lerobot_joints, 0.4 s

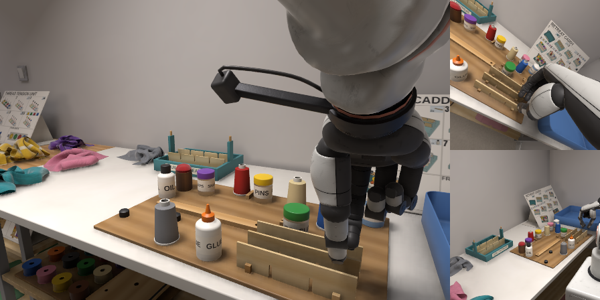R joints 77 38 90 37 59 -121, 341 -580 100, 6 -1 -100, 99 -12 6, 13, tips 21 49 176, 33 84 178, 9 84 178, -14 57 94, -30 56 85. Torso joints 511. Base. Camera -17 -573 298, 89 38 -23, 39 -92 -1
{"j1.pos": 77.3, "j2.pos": 38.1, "j3.pos": 90.1, "j4.pos": 37.4, "j5.pos": 58.6, "j6.pos": -121.3, "grip.pos": 10, "thumb_x.pos": 21.2, "thumb_y.pos": 49.2, "thumb_z.pos": 176.3, "index_x.pos": 33.3, "index_y.pos": 83.5, "index_z.pos": 177.8, "middle_x.pos": 9.4, "middle_y.pos": 84.3, "middle_z.pos": 177.8, "ring_x.pos": -13.9, "ring_y.pos": 56.8, "ring_z.pos": 93.6, "little_x.pos": -30.0, "little_y.pos": 55.6, "little_z.pos": 84.5, "t1.pos": 510.7, "forward.pos": 0.0, "left.pos": 0.0, "turn_left.pos": 0.0}

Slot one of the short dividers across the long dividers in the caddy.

{"j1.pos": 77.3, "j2.pos": 39.8, "j3.pos": 90.6, "j4.pos": 39.4, "j5.pos": 56.9, "j6.pos": -123.2, "grip.pos": 10, "thumb_x.pos": 21.3, "thumb_y.pos": 49.4, "thumb_z.pos": 176.3, "index_x.pos": 33.3, "index_y.pos": 83.5, "index_z.pos": 177.8, "middle_x.pos": 9.3, "middle_y.pos": 84.4, "middle_z.pos": 177.8, "ring_x.pos": -14.0, "ring_y.pos": 56.8, "ring_z.pos": 93.0, "little_x.pos": -30.4, "little_y.pos": 55.5, "little_z.pos": 84.6, "t1.pos": 510.7, "forward.pos": -0.1, "left.pos": -0.2, "turn_left.pos": 0.0}
